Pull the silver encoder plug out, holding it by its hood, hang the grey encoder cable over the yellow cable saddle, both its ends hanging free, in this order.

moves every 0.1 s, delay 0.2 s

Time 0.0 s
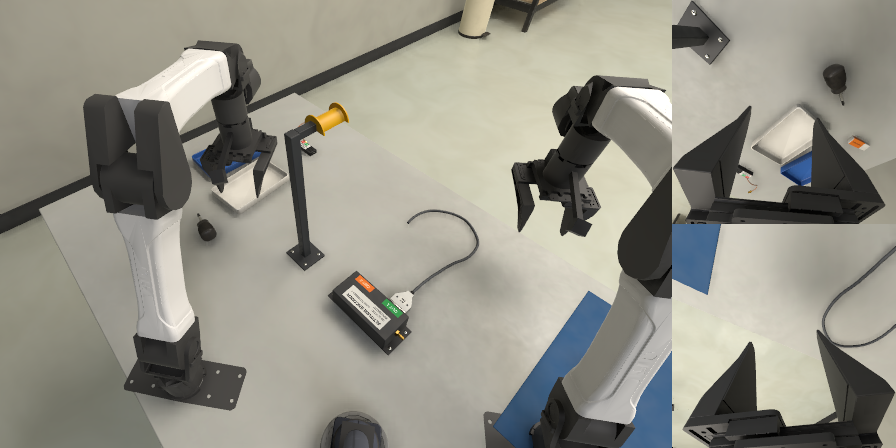C550 R597632357500600500402500518075 L451632383501600500401501517075

hold
R496500498500501500500
R489500496500504500485
R475499490500509500500
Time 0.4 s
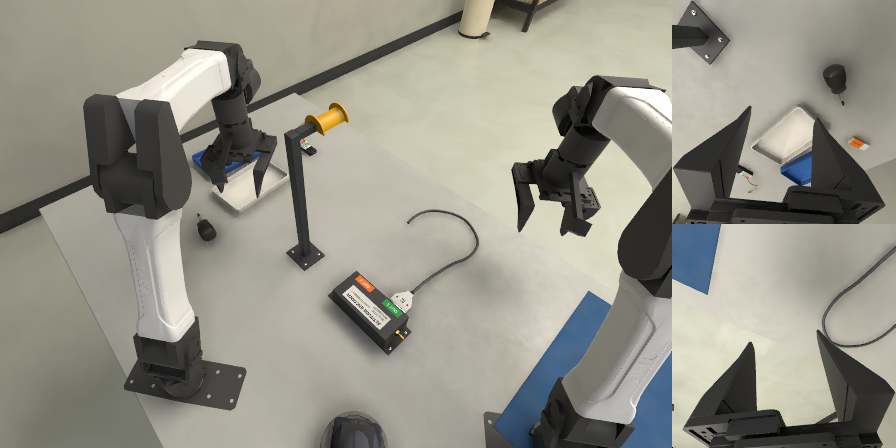C550 R597632357499600500402499518075 L451632383501600500401501517075

R459499485500514500500
R448500480500517500500
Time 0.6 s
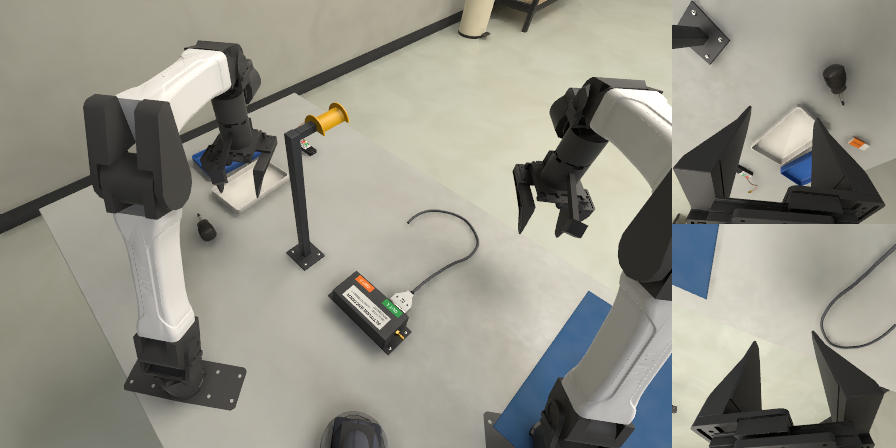C550 R593632356499600500403499522060 L451632383501600500401501517075

R443502479500518500500
R442503478500518500500
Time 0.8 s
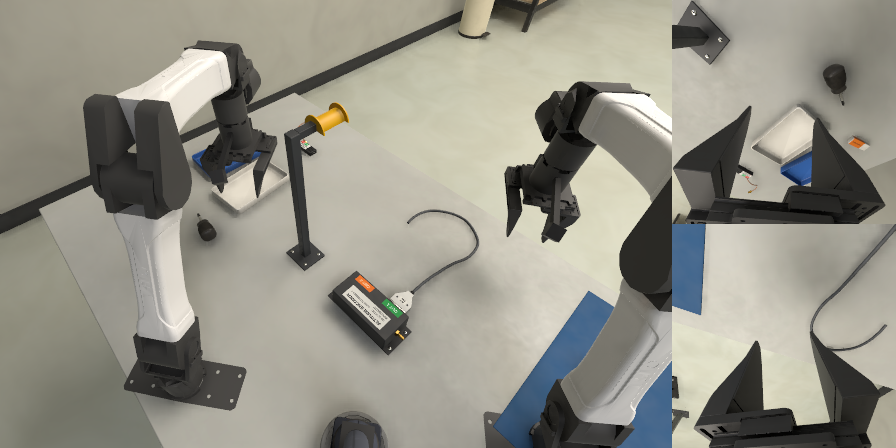C550 R583632352499600500405499532060 L451632383501600500401501517075

R442504478499518499500
R443505478499517499500
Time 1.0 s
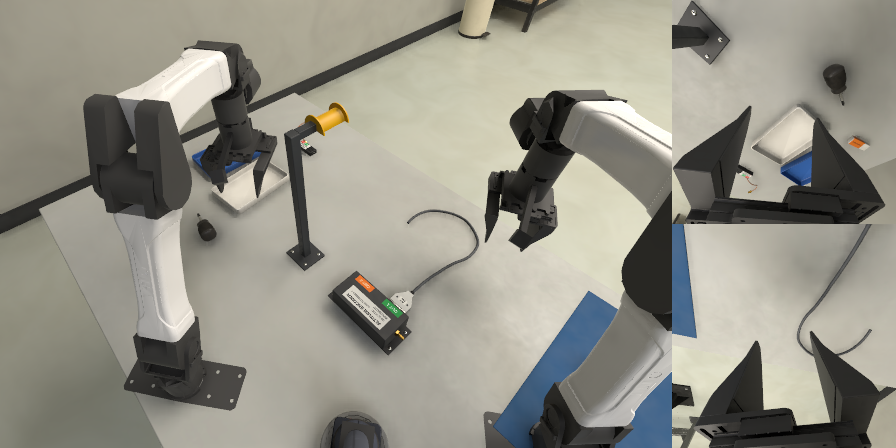C550 R572633348499600500410499543060 L451632383501600500401501517075

R444506478500516500500
R445508478500516500500
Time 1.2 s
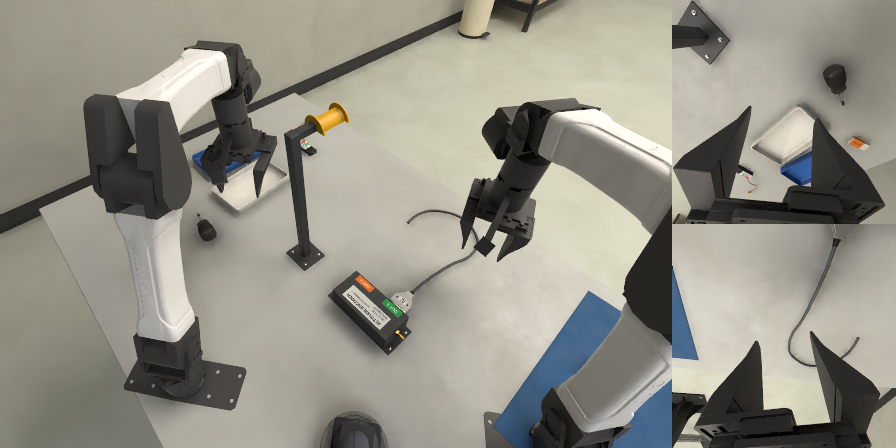C550 R562634344499600499415500552060 L451632383501600500401501517075

R446511478500516500500
R449514480500514499500
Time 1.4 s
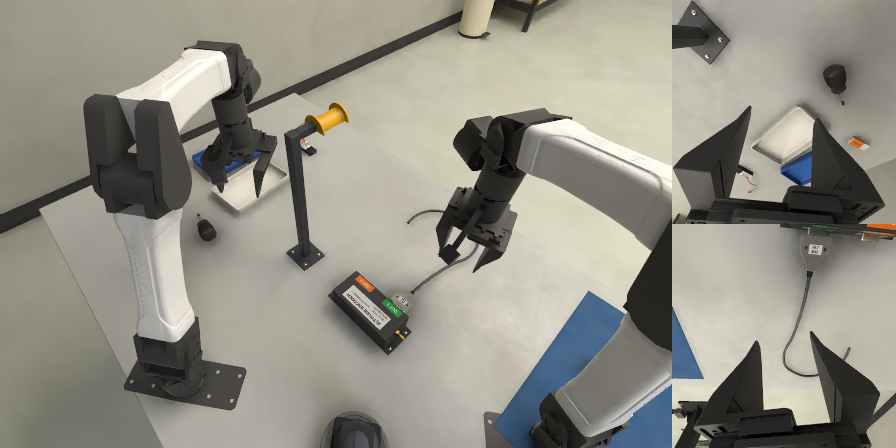C550 R551635340499600499421499561060 L451632383501600500401501517075

R454517483500512499500
R467518488500508500500
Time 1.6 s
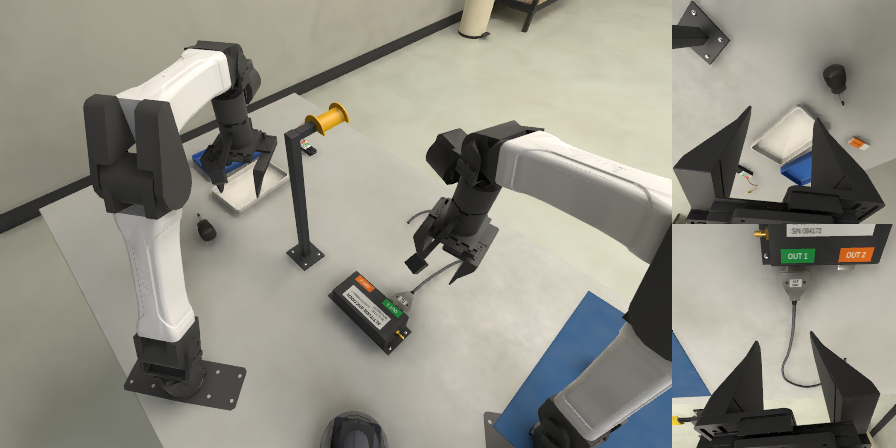C550 R541638336499600499427500568060 L451632383501600500401501517075

R481517493500505500500
R492512496
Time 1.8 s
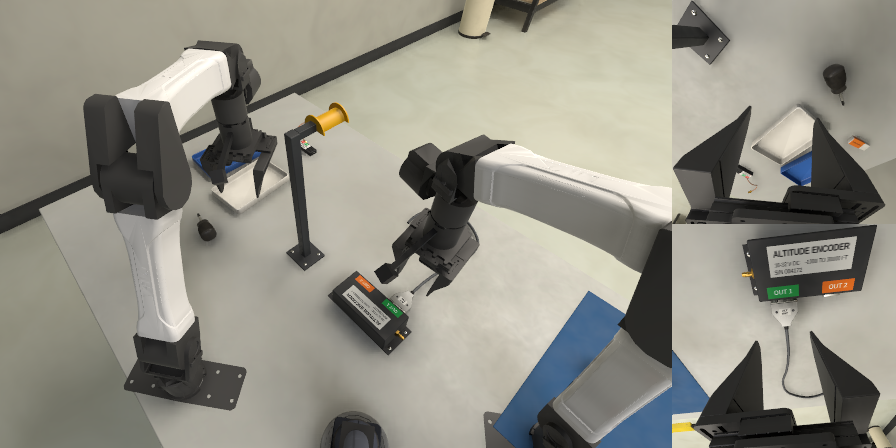C550 R534641333499600499431500572060 L451632383501600500401501517075

R497507499
R499503500
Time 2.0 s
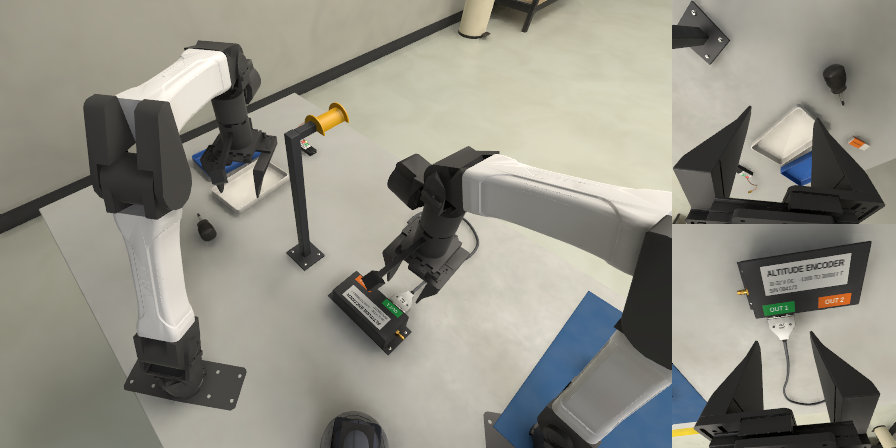C550 R532643333498600499432500573060 L451632383501600500401501517075

hold
hold
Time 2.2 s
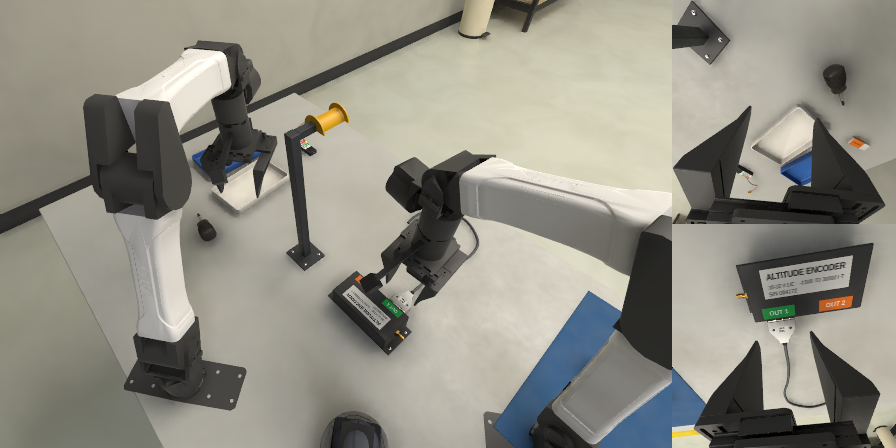C550 R532644332498600499432500573060 L451632383501600500401501517075

R501504501499502499500
R502509501498504499500
R503516501498504499500
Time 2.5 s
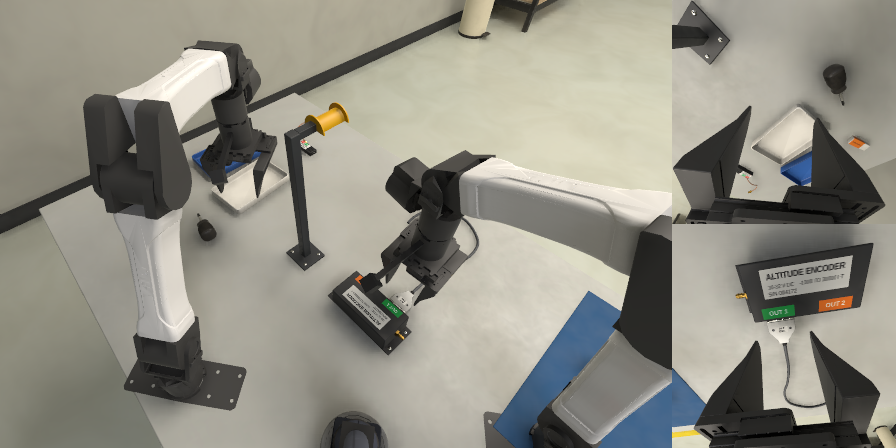C550 R532644333499600498433501574060 L451632383501600500401501517075

R503522501498504499500
R502525501
